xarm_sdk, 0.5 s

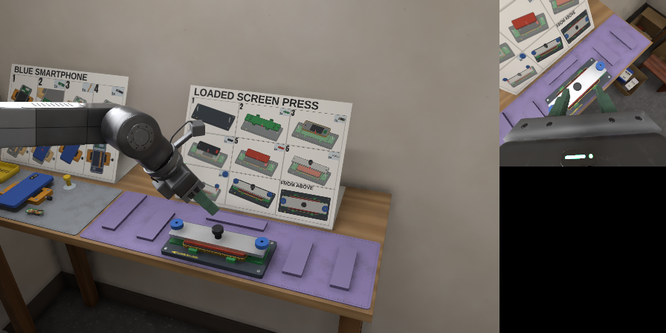R 493 -217 161, 49 -22 -85, -41 -91 0, 50. Base. Camera -33 -709 677, 69 50 -52, 57 -82 -3
arm.set_servo_cartesian([493.2, -217.3, 160.7, 179.8, -32.3, -24.1])
arm.set_gripper_position(386)
base.move(0.0, 0.0, 0.0)

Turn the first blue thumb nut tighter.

finish()
